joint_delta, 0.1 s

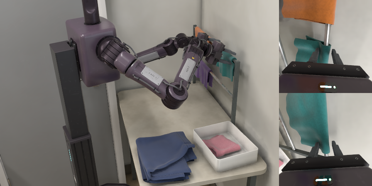R joints 44 40 -42 104 -11 -72 -19, 690 -227 423, 87 -24 -42, 40 -11 91, 43. L joints 35 -5 -30 81 11 -41 -82, 745 -34 420, 93 -26 -26, 25 -7 97, 43. Torso joints 880. Base. Camera -344 -1450 1081, 34 81 -47, 91 -42 -7

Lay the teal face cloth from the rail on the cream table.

R500500500500500500500497 L500500500500500500500497 B500500500
